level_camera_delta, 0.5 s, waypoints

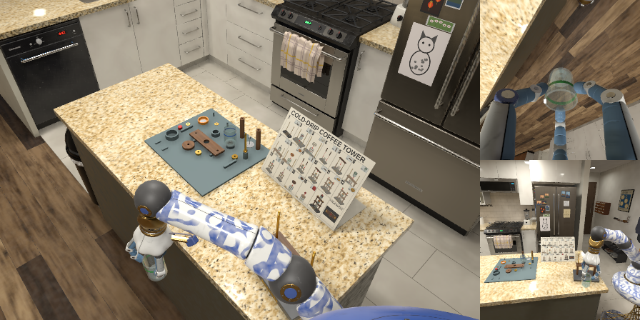R -218 829 527, -16 99 6, -57 -4 -82, 47, tips 0 -29 146, 27 17 146, -28 17 147. Base. Camera 1163, 0 68 73, 100 0 0

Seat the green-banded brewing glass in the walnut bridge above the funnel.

R500500500500500500485t500509496i485493495m515493496 B562360575
